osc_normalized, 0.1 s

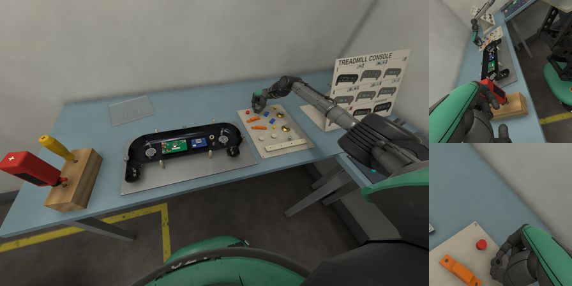R 649 -391 17, 0 0 -100, 97 26 0, 6, tips 15 32 124, 15 62 125, 6 44 69, -9 40 61, -21 40 55. L 342 460 223, -1 0 -100, -26 97 0, 16, tips 17 -25 107, 17 -68 108, 6 -43 74, -10 -41 66, -21 -39 59. Base. Head -15 47. Camera 117 -20 516, 59 -18 -79, -25 -97 2

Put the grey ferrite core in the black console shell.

[0.000, 0.000, 0.030, 0.000, 0.000, 0.000, 1.00, 0.000, -0.010, 0.004, 0.000, 0.009, 0.003, 0.000, 0.000, 0.000, 0.000, 0.000, 0.000, -0.001, 0.002, -0.006, 0.000, 0.000, 0.000, 0.000, 0.000, 0.000, 0.68, 0.000, 0.000, 0.000, 0.000, 0.000, 0.000, 0.000, 0.000, 0.000, 0.000, 0.000, 0.000, 0.000, 0.000, 0.000, 0.000, 0.000, 0.000, 0.000, 0.000]
